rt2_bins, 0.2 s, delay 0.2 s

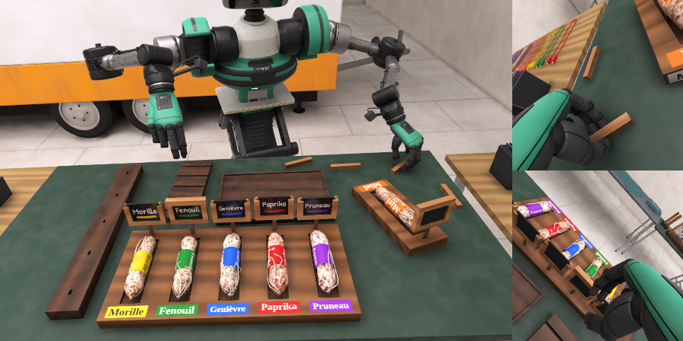R 526 -324 1049, 0 0 -100, 100 -2 0, 24, tips 15 27 124, 23 67 126, 6 66 125, -10 40 66, -22 39 60. L 496 347 835, 0 0 -100, -90 -43 0, 12, tips 15 -33 125, 24 -60 126, 6 -60 126, -10 -40 66, -21 -39 60. Base. Camera 1283 -312 1485, -80 18 -57, 26 96 -5

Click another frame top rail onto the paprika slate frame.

0 128 128 128 128 128 128 191 128 128 128 128 128 128 128 128 128 128 128 128 128 128 128 128 128 128 128 128 128 255 130 114 122 127 135 126 127 134 125 128 128 125 128 128 126 128 128 128
